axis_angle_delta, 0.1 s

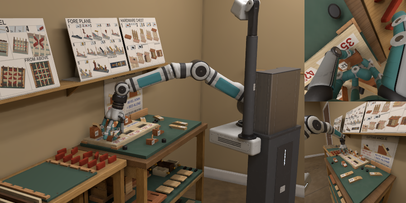R 448 646 881, 9 23 -97, 92 34 17, 33, tips 0 -23 147, 110 -35 131, 15 20 147, -15 20 147, 20 6 93. Base. Camera -1106 1687 1473, 74 -63 -22, -65 -76 0

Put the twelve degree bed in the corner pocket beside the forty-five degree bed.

position: 0.1 0.1 -0.4; rotation: -0.76 0.65 0.00 2.6; gripper: 1.8; thumb: 0.0 1.0 -0.4; index: 0.2 -0.1 -0.2; middle: -0.1 -0.8 -0.3; ring: 0.0 -0.6 -0.2; little: 0.0 0.0 0.0
base: 0.0 0.0 0.0
